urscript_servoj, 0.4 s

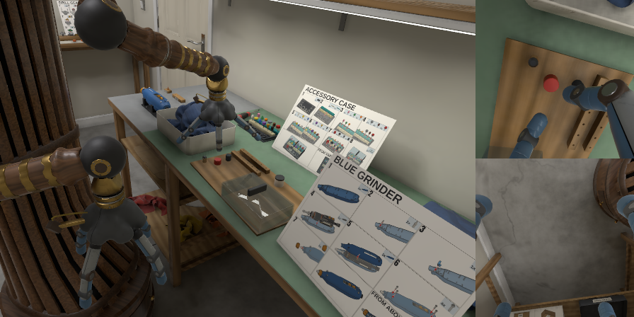R joints 85 37 -104 118 37 -104 -58, 503 -304 56, 0 0 -100, 0 100 0, 195, tips 0 -110 179, 109 0 179, 0 109 179, -109 0 179. L joints -55 80 121 123 -62 -65 -142, 507 282 98, 4 8 -100, -41 91 5, 36, tips 0 28 179, 145 0 159, 0 -28 179, -146 0 157. Torso joints 456. Base. Camera 903 -734 663, -26 83 -50, 94 34 7
servoj([1.4919, 0.6436, -1.8085, 2.0583, 0.6462, -1.8224, -1.0117]) # right
rq_move(0) # right
set_thumb([0.000, -0.110, 0.179]) # right
set_index([0.109, 0.000, 0.179]) # right
set_middle([0.000, 0.109, 0.179]) # right
set_ring([-0.109, 0.000, 0.179]) # right
servoj([-0.9622, 1.4046, 2.1182, 2.1497, -1.0822, -1.1413, -2.4783]) # left
rq_move(208) # left
set_thumb([0.000, 0.028, 0.179]) # left
set_index([0.145, 0.000, 0.159]) # left
set_middle([0.000, -0.028, 0.179]) # left
set_ring([-0.146, 0.000, 0.157]) # left
set_torso([0.456])
set_base([0.000, 0.000, 0.0000])

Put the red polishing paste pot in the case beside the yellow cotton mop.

servoj([-0.9615, 1.3967, 2.1245, 2.1435, -1.0733, -1.1396, -2.4785]) # left
rq_move(209) # left
set_index([0.146, 0.000, 0.158]) # left
set_middle([0.000, -0.027, 0.179]) # left
set_base([0.000, 0.000, -0.0004])
